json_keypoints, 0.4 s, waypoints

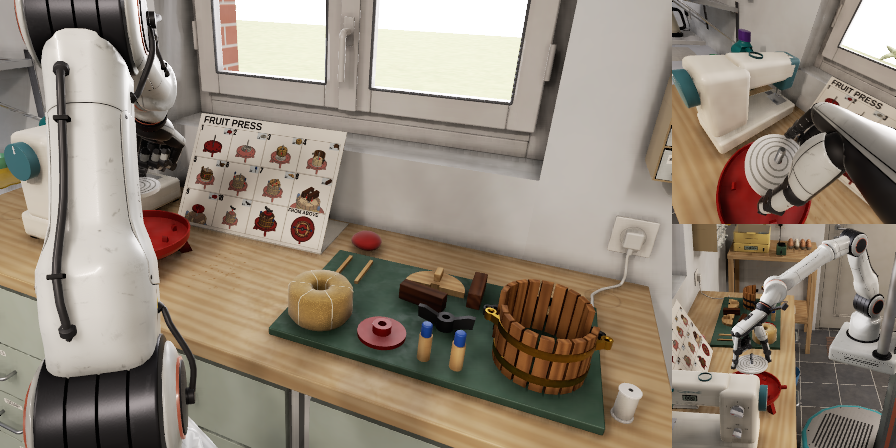R 375 650 189, -22 24 -94, 70 71 2, 84, tips 22 -7 177, 21 132 181, 9 64 89, -15 61 80, -31 60 72. Base. Camera -47 -375 582, 65 63 -42, 71 -71 3
{"arm": {"points": [401.8, 620.3, 302.1, 339.1, 612.5, 187.7, 411.5, 686.6, 189.9], "thumb": [21.7, -6.9, 176.8], "index": [21.1, 131.9, 180.5], "middle": [9.3, 64.0, 89.2], "ring": [-14.7, 60.9, 79.6], "little": [-31.2, 60.0, 72.3]}, "base": [0.0, 0.0, 0.000]}

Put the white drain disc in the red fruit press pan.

{"arm": {"points": [401.9, 618.8, 249.5, 344.4, 616.8, 135.2, 406.6, 680.1, 137.3], "thumb": [21.7, 22.1, 179.8], "index": [21.4, 115.7, 182.6], "middle": [9.3, 64.1, 89.1], "ring": [-15.0, 61.4, 79.1], "little": [-30.3, 59.1, 72.4]}, "base": [0.0, -0.1, 0.000]}
